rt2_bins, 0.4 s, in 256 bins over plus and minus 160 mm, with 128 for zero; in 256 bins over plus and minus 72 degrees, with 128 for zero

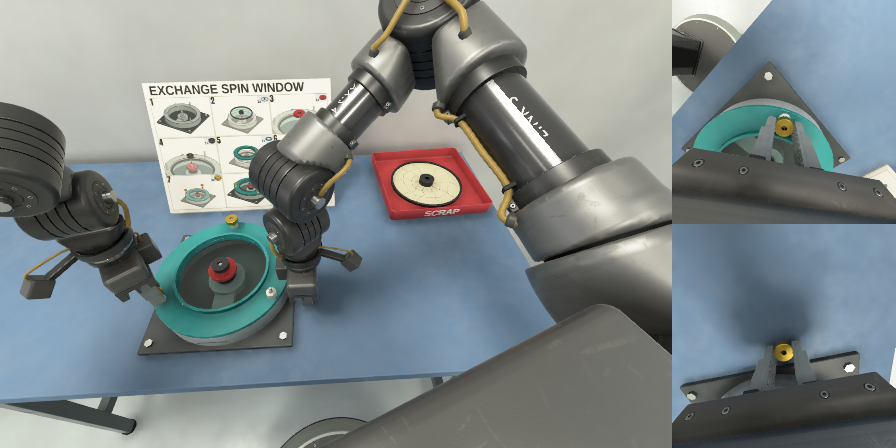R 398 -84 16, 0 0 -100, -94 33 0, 23. L 466 167 84, 0 0 -100, 96 28 0, 24. Base. Camera 123 -30 527, 62 -26 -74, -39 -92 0

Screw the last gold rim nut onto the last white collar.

0 128 128 128 128 128 128 255 128 129 128 128 128 43 255 128 128 128
